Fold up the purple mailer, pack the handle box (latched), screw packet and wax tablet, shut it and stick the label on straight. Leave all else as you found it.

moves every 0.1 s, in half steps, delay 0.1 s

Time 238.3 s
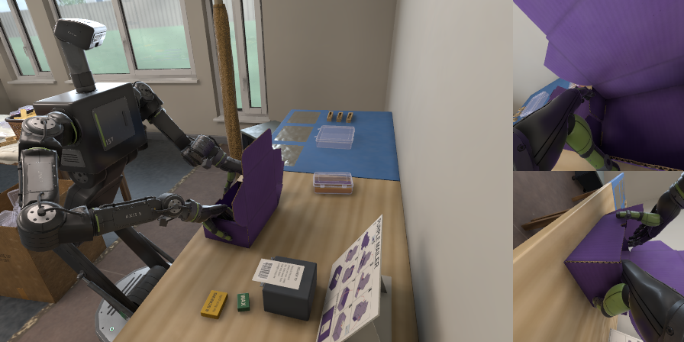C527 R469654449558577474541499591005t509535623i520555623m505556624r487555621l473556609e374598397 L480643497515599496401515496096t516527614i521380616m504379616r487379612l472384593e424633563

R497534497 L502508501t503500500
R497522497 L500490504
R497514497 L500470509t500500501i500501500m499503501r501506504l500504503
R497512497 L499456506t498494503i500503501m499498499r501502502l500501500
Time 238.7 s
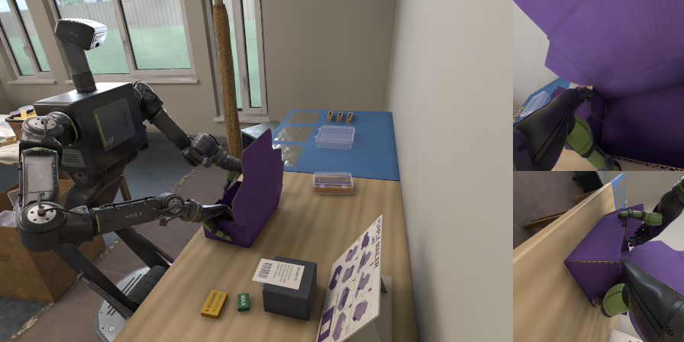C527 R469654448558577474541500591005t509536623i520555624m505556624r487555621l473556609e374598396 L480641498514599496401514496096t518526615i521380616m505385618r487379612l472384593e424632563

Rl500501500 L497452503t497491504i500505502r500503502l500501501
L497450503t498491503e522482490
Rt506517494 L498454504500502500500t499500501i500502502m500502503r500503502l499500500
L498454504498508499500
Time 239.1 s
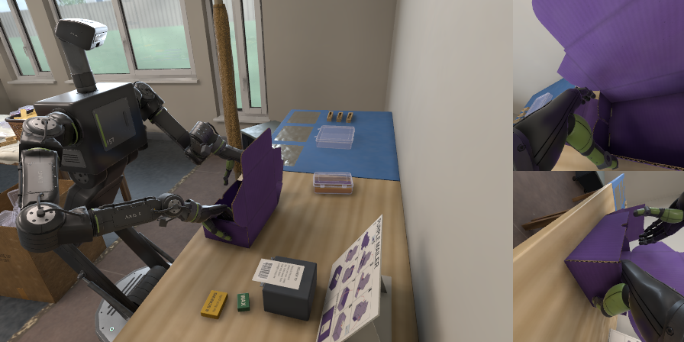C527 R469654448559577475540499592005t510536623i520555624m505556624r487555621l473557609e373598396 L480630499513599496401513496096t515517619i521385618m504382617r487383615l472387596e429628560

L499454506498516499500t500502500i500501502m500504503r500503502l500503502
L504456515499526497500t500498501i500501500m500501500e531474538
L508460521498532495500t500490503i500505502m500503501r500503502l500503502e532472559
L513466528496536494500t500498501i500503502m500504502
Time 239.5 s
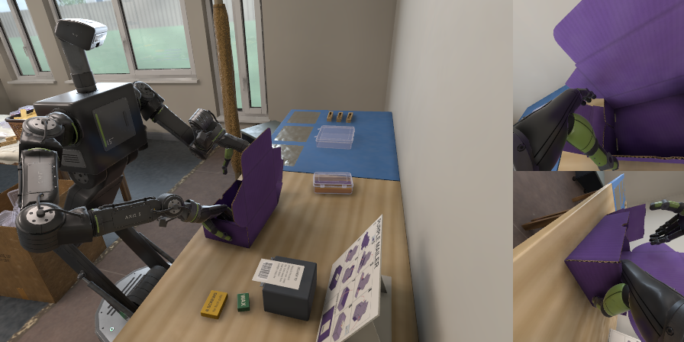C527 R469654448559577475540499592005t510536623i520556624m505556624r487555621l473557609e373598396 L480622500514599493402515510096t515518619i521386619m504385620r487386617l472390598e433625564

L517474534496536494500t500497501m500502501r500504502l500503502
L520482538498536495500t500487503i500508503m500504501
L522490539498536495500t500500502i500504503m500503503r500504502l500503502
L523496541495536496500t500502501
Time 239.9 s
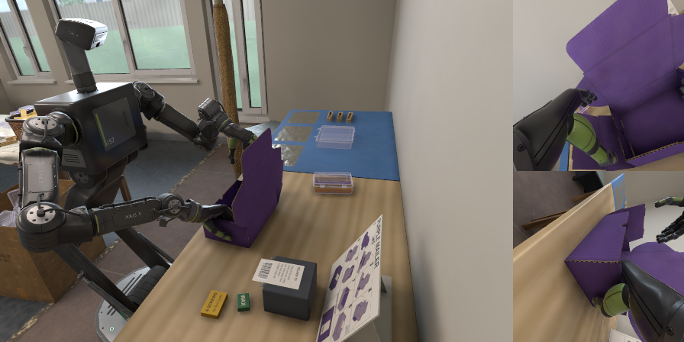C527 R469654448559577475540499592005t510536623i520556624m505556624r487555621l473557609e373598396 L484617507516598488409519537096t515508622i521393622m504389621r488390619l472393600e436622577

L525500542495538496500t500505500i500501501m500503502r500503502l500503502
L525500542498536495500t500497501i500504502m500502500
L525498542498536495500t500488503i500507502m500504500r500503501l500502502
L524498539496536494500t500498501i500501500m500504501
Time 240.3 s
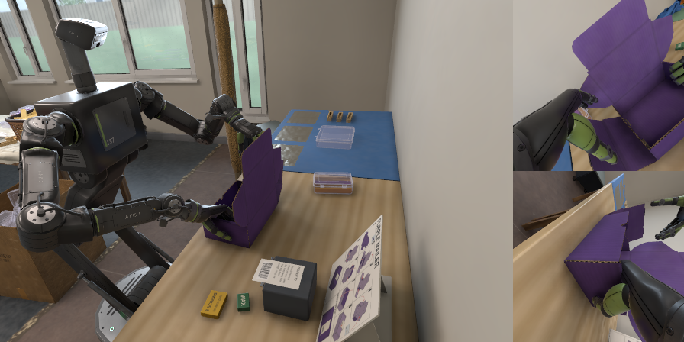C527 R469654448559577475540499592005t510536623i520556624m505556624r487555621l473557609e373598396 L490617516515597482424523560096t515511623i521396625m504392624r488393622l472396602e433620592

Rt505517494 L524500539496536494500t500491503i500505502m500504502r500504500l500503502
L524500539496536494500t500503499i500499500m500503501
L524498539496536494500t501500500i500501500r500504500l500503501
L524498539498538495500t500497500i500502500m500502500r500502500
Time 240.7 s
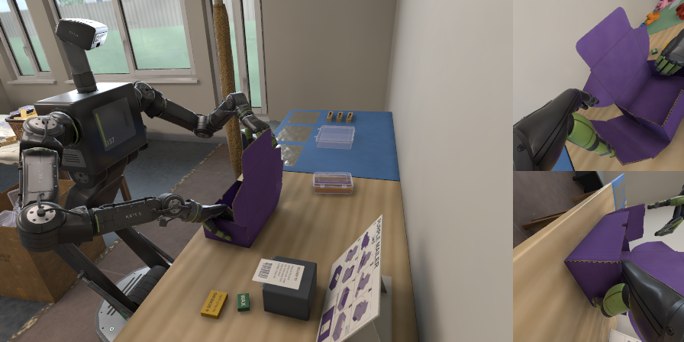C527 R469654448559577475540499592005t510536623i520556624m505556624r487555621l473557609e373598396 L495617525513596475444528578093t515505625i521399626m504397625r488397622l472398604e432616601

L524498539498536495500t500499500i500502500m500504500r500503500l500499500
L524498539498536495500t500491501i500503501l500501501
L523500537496538494500t500500499i500502499m500504500r500503500l500498499
L523504537496538494500t500494501i500503500m500501500l501503502
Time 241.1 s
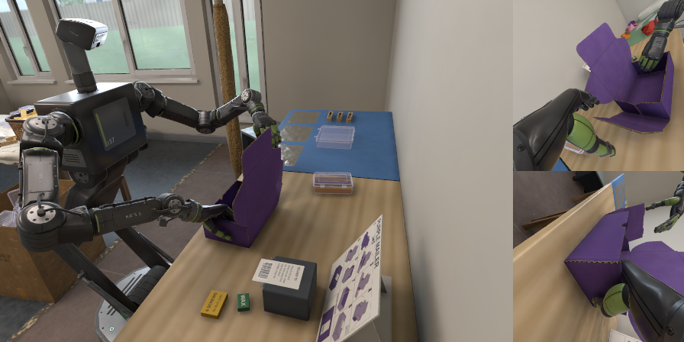C527 R469654448559577475540500592005t510536623i520556624m505556624r487556621l473557609e373598396 L501616533510595470469531590085t515501625i521402626m504401625r488400622l472399604e434612604

L523508537498536495500t500486501i500507501m500504501r500503500l500504502
L523514532501536494500t500498500i500501500m500502500
L521522527499536493500t500492500i500504500m500504500r500504500l500504502
L516532518498536495500t500508499i500499499
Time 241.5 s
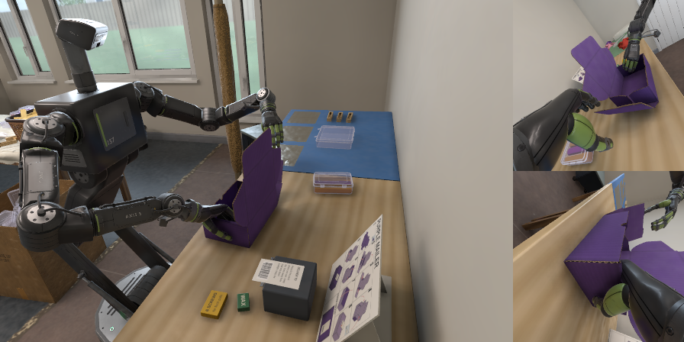C527 R469654448559577475540500592005t510536623i520556624m505556624r487556621l473557609e373598396 L506619541505594467497533594073t515494626i521407626m504404626r488404622l472403606e439607601

L509540509498534495500t500497500i500501500m500502500r500504500l501503501
L505542503500524496500t500486499i500507501m500505500
L503542497501514498500t500501500i500501500m500501500r500503500l500503501
L502542496501506498500t500491499i500507500m500505500
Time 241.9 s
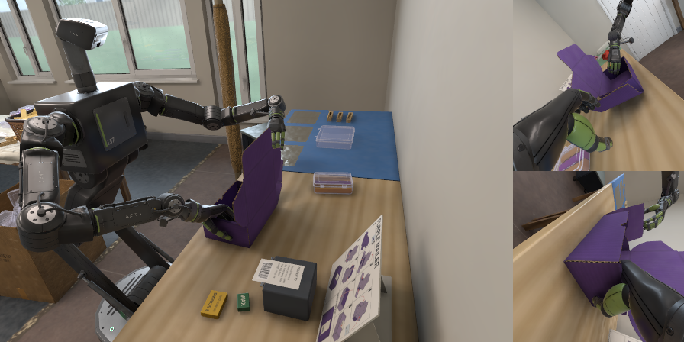C527 R469654449559577475540500592005t510536623i520556624m505556624r487556621l473557609e373598396 L508628543500593464518535592062t515487625i521411627m504408625r488408622l473407608e444603594

L502540496t500510499i500498499m500502500
L501524498t500495499i500499500
Lt500509499i500497499
hold
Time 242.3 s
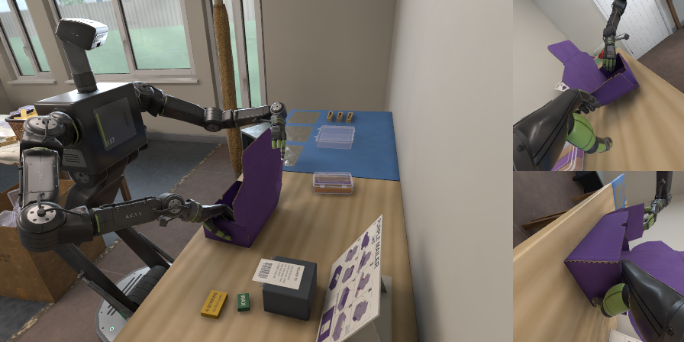C527 R469654449559577475540500592005t510536623i520556624m505556624r487556621l473557609e373598396 L509635542500594465520535592064t515489625i521411626m504411625r488409622l472408608e445604591

hold
Rt505516495
hold
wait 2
L492498479504502495500t500502500i500497500m500497500r500498500l500498499
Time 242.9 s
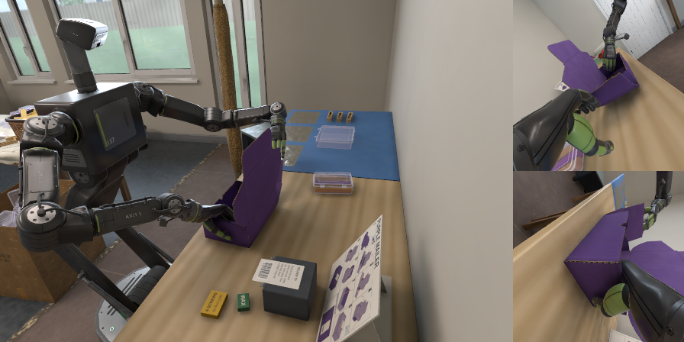C527 R469654449559577475540499592005t510536623i520556624m505556624r487556621l473557609e373598396 L509635542500594465520534592071t515496624i521410625m504411625r488409622l472408608e445604591

L486496458504502491500t500500501i500499500m500499500r499500500l501500500
L481490445493502492500
L480480442478502496500t500499500r500503500l500502501
L478476437472502498500t500491500i500505501m500502500
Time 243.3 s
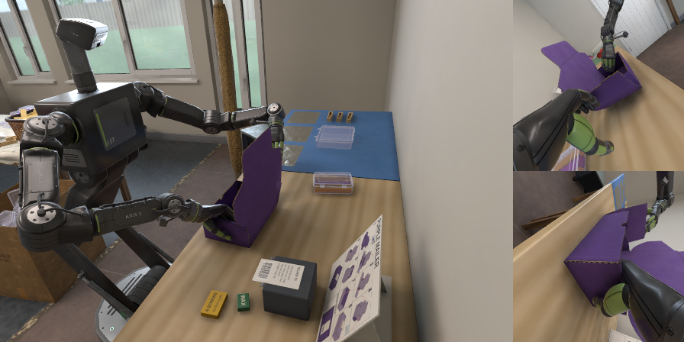C527 R469654449559577475540499592005t510536623i520556624m505556624r487556621l473557609e373598396 L507634535504593464523534591073t515497625i521409625m504409625r487409622l473408608e443608590

Rt504516494 L477478439471502500500t500499499i500502500
L480490447470504499500t500494500i500506500m500503500
L482504452469504501500t500492500i500506500m500504500
L481512454468504503500t500494500i500503500m500502500
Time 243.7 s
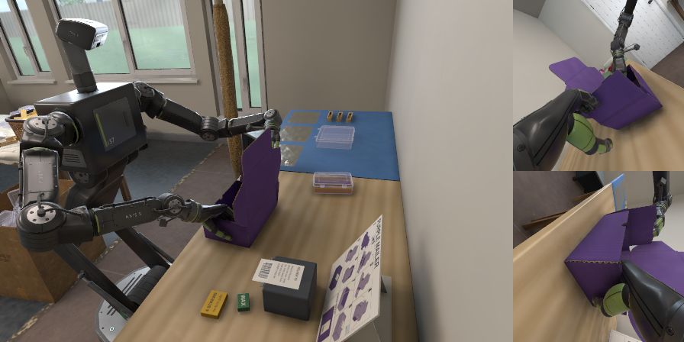C527 R469654448559577475540499592005t510536623i520556624m505556624r487556621l473557609e373598396 L502630521504583445525553581066t515493624i521413625m504411625r488411622l472409609e440614586

Rt505516495 L481512456469502501500t500502500i500498500m500499500r500499500
L480514458475498497500t500509500i500494500m500497500
L478514461482494496500
L479514464484492497500i500496500
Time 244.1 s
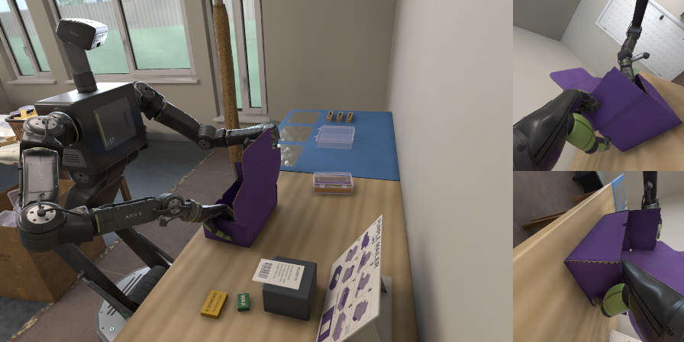C527 R469654449559577475540499592005t510536623i520556624m505556624r487556621l473557609e373598396 L498632511503569428526570567063t515490625i521414626m504412625r487411622l472409609e436621580

L479514464486490496500t500501500i500498500m500501500r500501500
L484514468497492492500
L487514476510494487500t500501500i500498500m500500499r500502500l500501500e483514508
L487514481516494485500t500493500i500503500m500501500e486508516
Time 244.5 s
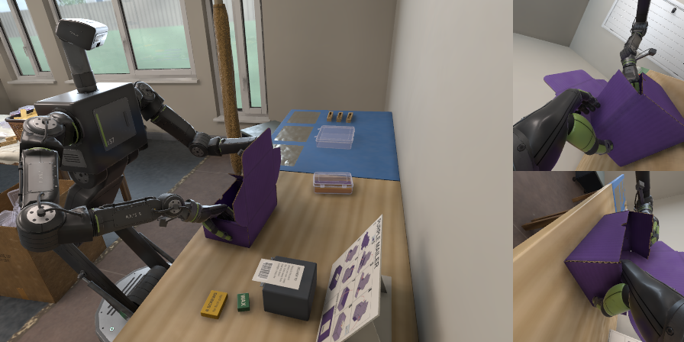C527 R469654449559577475540499592005t510536623i520556624m505556624r487556621l473557609e373598396 L495635504510562422524574563069t515495625i521411626m504412625r488411622l472409609e429628577

L487514481518492484500t501485500i500508500m500504500r500502500l500501500
L490512482524494482500t501475498i500514500m500507500
L491512487527496479500t501474495i500516499m500509499l500501500
L492510488530496478500t500508500i501499500m500499500r500501500
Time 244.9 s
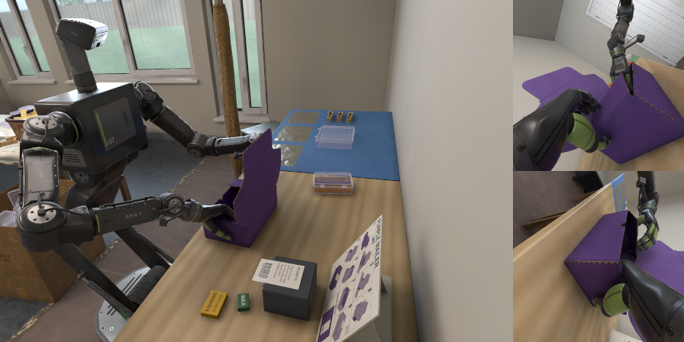C527 R469654449559577474540500592005t510536623i520555624m505556624r487556621l473557609e373598396 L493639500522571433529561574054t515485625i520416626m504416625r488413622l472411609e426630580

L491510485528498482500t501514500i501494500
L492506488516500490500t502517500i502491500
L497502497506500496500t502508499i501495499
Lt501500500i501497499
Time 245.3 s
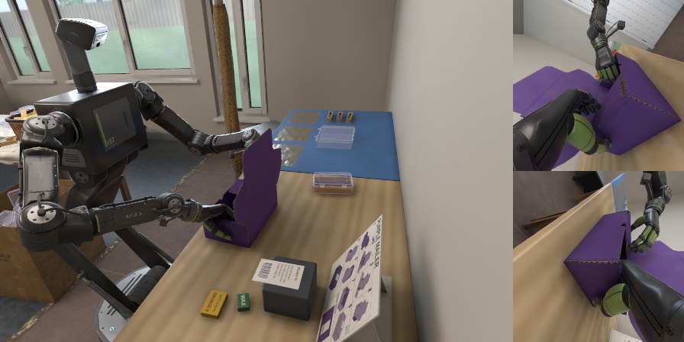C527 R469654449559577475540500591005t510536623i520555624m505556624r487556621l473557609e373598396 L492641498533578447534543584064t515493624i521414626m504415625r488414622l472412609e427629583

Lt500497500
Li501500500
Lt499498500i501501501
L498500499501500498500t500496500i500502501m500502500r500503500l500503500
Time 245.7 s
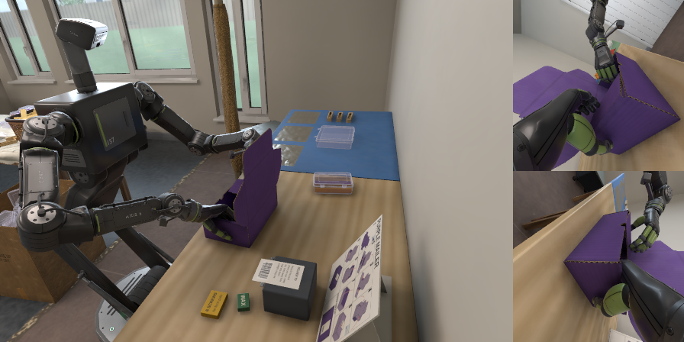C527 R469654449559577474540500591005t510536623i520555624m505556624r487556621l473557609e373598396 L492641499533578447534542584066t515493624i521411625m504415625r488414622l472412609e427629583

L498504499507498494500t500492500i500506501r500506500l500506500
L497508501515498491500t500492500i500506500
L499508502519500491500t500493500i500507500m500502500r500504500l500504500
L499508502520500489500t500495500i500507500m500503500r500503500l500503500
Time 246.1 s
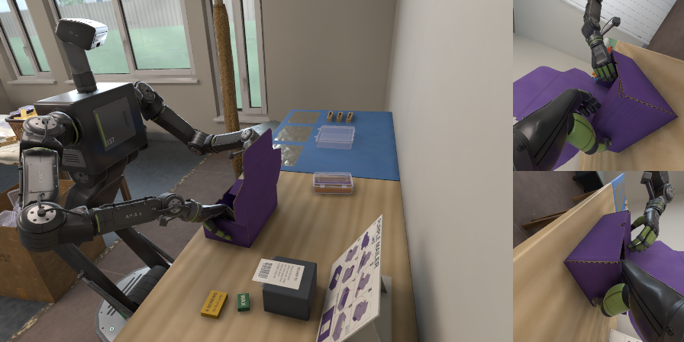C527 R469654449559577474540500591005t510536623i520555624m505556624r487556621l473557609e373598396 L492642499536580452535536586057t515487624i521414625m504416625r488419622l472417609e427629583

L497510501518498489500t501495500i500507500m500503500r500503500l500503500
L497510501518498490500m500503500r500503500l500503500
L499508502515500491500t501495500i500506500m500503500r500504500l500503500
L499508502510500492500i500506500m500503500l500503500
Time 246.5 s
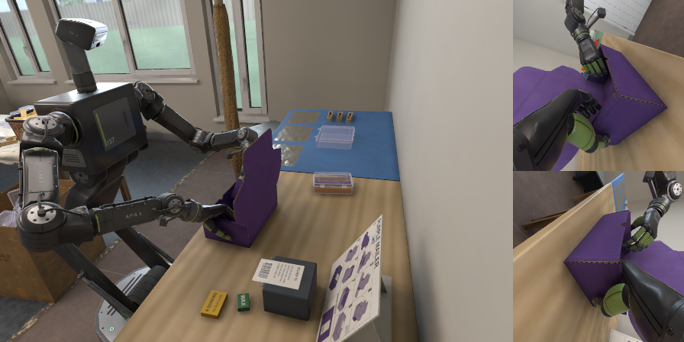C527 R469654449559577474540500591005t510536623i520555624m505556624r487556621l473557609e373598396 L492644499543583464536521591049t515483624i521418625m504420625r488422622l472421609e429627584

L498510504509500491500t500496500i500506500m500503500r500503500l500503500
L498512504509500491500t500495499i500506499m500503499r500503500l500503500
L499510502508500493500t500495499m500504499r500504500l500503500
L499510502508500493500i500505500r500504500l500503500
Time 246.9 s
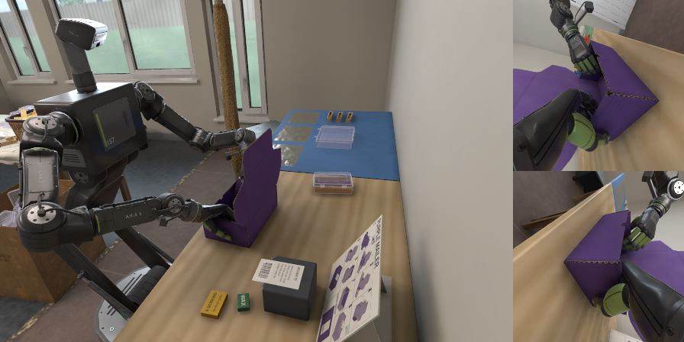C527 R469654449559577474540500591005t510536623i520555624m505556624r487556621l473557609e373598396 L492647500548582470537512592041t515479624i521423625m504423625r488426622l472424609e429627585

L499510502508498493500t501496500i500504500m500503500l500503500
L498508504508498493500t501495500i500505500r500502500
L500506504504500495500t500494499i500505499m500503500r500502500l500502500
L503506503502502496500t500493499i500506499m500504500r500503500l500503500
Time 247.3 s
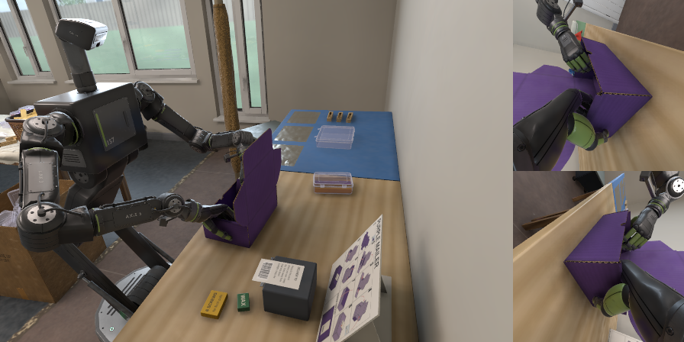C527 R469654449559577474540500591005t510536623i520555624m505556624r487556621l473557609e373598396 L493649501553581475537504593033t515474624i521427625m504427624r488430622l472428609e428627585

Rt504516494 L503506503500502496500t500493498i500506499m500504500r500503500l500503500
L500506504500502496500t501493499i500506500m500503500l500503500
L502506505t501492498i500507499m500503500r500502500
L503506503501502498500t501492499i500508499m500503500r500502500l500502500
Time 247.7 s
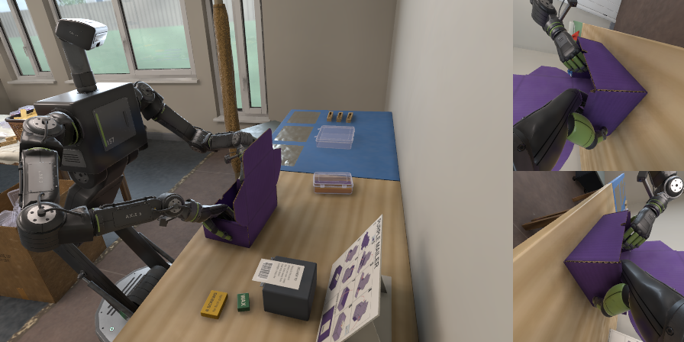C527 R469654449559577474540500591005t509536623i520555624m505556624r487556621l473557609e373598396 L493650502555579475538503592024t515470623i521430625m504431624r488433622l472431609e427627586

L503508503502502496500t502491498i500510498m500504499r500502500l500502500
L502510505502502496500t502490498i500511498m500504499r500502500l500502500
L504510506502502496500t502489497i500512498m500505499r500502500l501503500
L504510506502500496500t502488496i500512497m500505499r500502500
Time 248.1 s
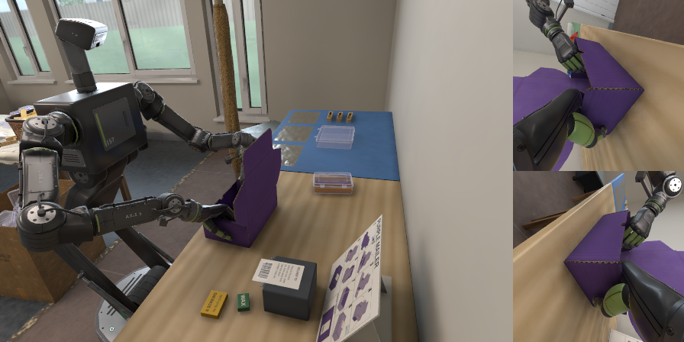C527 R469654449559577474540500591005t509536623i520555624m505556624r487556621l473557609e373598396 L493650502557578474540502592019t515467623i521432625m504433624r488436622l472433609e427627587

L504512506502500496500t502488496i500513497m500506499r500502500l500502500
Rt505516495 Lt503487496m500506498r500502500l500502500
Li500513497m500506498r500502500
Lt504486495m500506498r500504499
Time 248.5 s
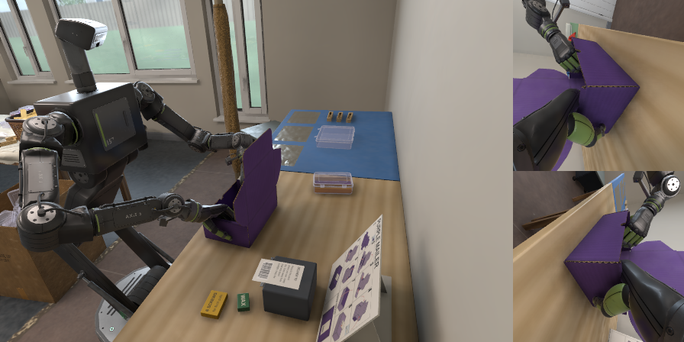C527 R469654449559577474541500591005t509536623i520555624m505556624r487556621l473557609e373598396 L494651503559577474540501592012t514463622i521435625m504436624r488438622l472436609e427628588

Lt504485495i499513496m500507498r500505498l500501500
Lt504484494i499514496l500501500
Lt505483494m500507498
Lt505481492i500515495m501507497l500501500
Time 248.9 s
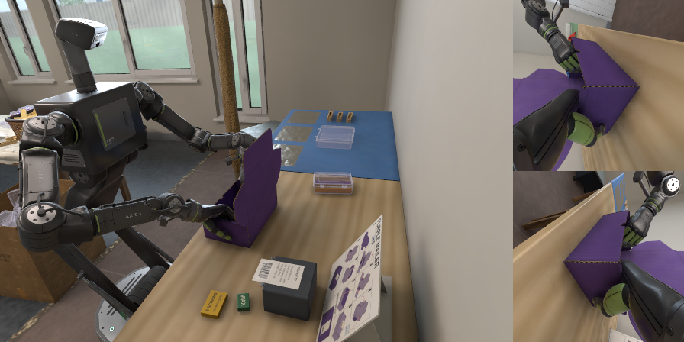C527 R469654449559577474540500591005t510536623i520555624m505556624r487556621l473557609e373598396 L494651503559577474540500592010t514462622i521437625m504438624r487439621l472438609e427628588

L504506502500500500500t506480492m501508497l500502500
Lt506479491i499516494
L502506501
Lt506478491i499517494m500509497r501504499
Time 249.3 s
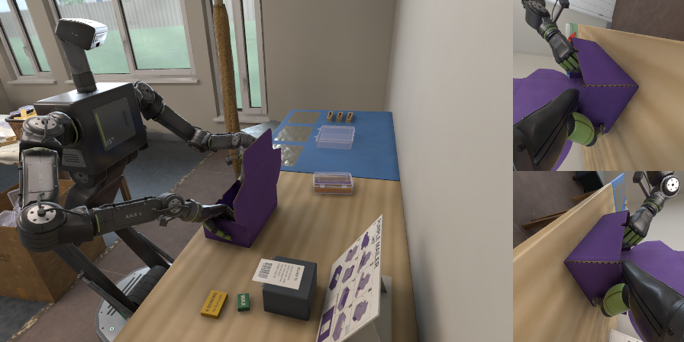C527 R469654449559577474540500591005t510536623i520555624m505556624r487556621l473557609e373598396 L494651503559577474541500591008t514461621i521438625m505438624r487439621l472440609e427628588

Lt506477490
Lt506476489i500518493m500510496
hold
Lt507476489r500505498
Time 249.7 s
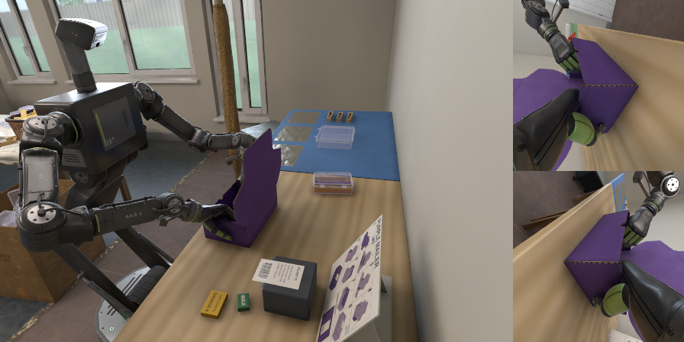C527 R469654449559577474540500591005t510536623i520555624m505556624r487556621l473557609e373598396 L494651503559577474541500591007t514461622i521439625m504439625r488440621l472440609e427628588

hold
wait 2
L500514500t507479491i498516494m500509496
L500534500t506483493i498514495m500508496r500504499
L500548500t506485495i499512496m500507497
